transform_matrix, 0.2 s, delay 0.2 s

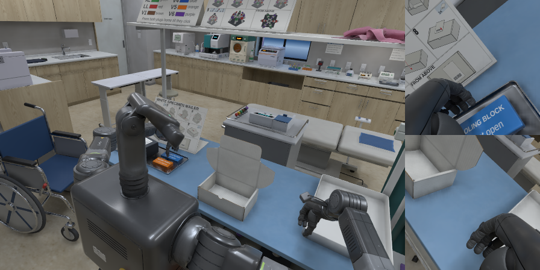R 408 -362 152, -15 12 -98, 90 42 -9, 34, tips 15 22 124, 21 71 125, 4 71 125, -12 72 122, -27 74 109. L 639 436 52, -1 0 -100, -100 -7 1, 65, tips 15 -7 124, 21 -87 125, 4 -87 125, -12 -88 121, -28 -89 109. Base. Camera -287 -373 788, 75 48 -45, 56 -83 4
right matrix: -0.402 0.903 -0.150 0.408 0.899 0.420 0.124 -0.362 0.175 -0.085 -0.981 0.152; gripper: 0.034; thumb: 0.015 0.022 0.124; index: 0.021 0.071 0.125; middle: 0.004 0.071 0.125; ring: -0.012 0.072 0.122; little: -0.027 0.074 0.109
left matrix: 0.071 -0.997 -0.006 0.639 -0.997 -0.071 -0.004 0.436 0.004 0.006 -1.000 0.052; gripper: 0.065; thumb: 0.015 -0.007 0.124; index: 0.021 -0.087 0.125; middle: 0.004 -0.087 0.125; ring: -0.012 -0.088 0.121; little: -0.028 -0.089 0.109
base: 0.000 0.000 0.000

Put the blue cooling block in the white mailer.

right index: 0.021 0.070 0.125; middle: 0.004 0.071 0.126; ring: -0.012 0.072 0.121
left matrix: 0.071 -0.997 -0.005 0.639 -0.997 -0.071 -0.003 0.437 0.003 0.006 -1.000 0.019; thumb: 0.015 -0.006 0.124; index: 0.021 -0.088 0.125
